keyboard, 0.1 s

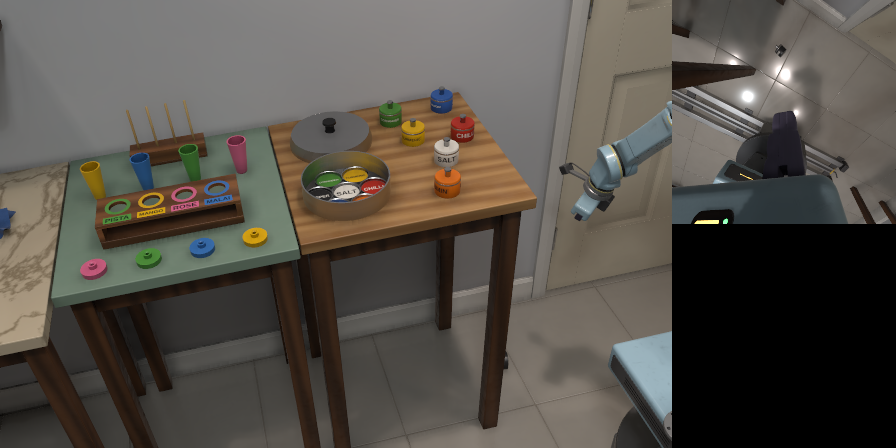R 522 1139 1374, -25 95 19, 60 0 80, 0. Base. Camera 1798, -5 63 77, 100 8 0

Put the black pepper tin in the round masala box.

> f9
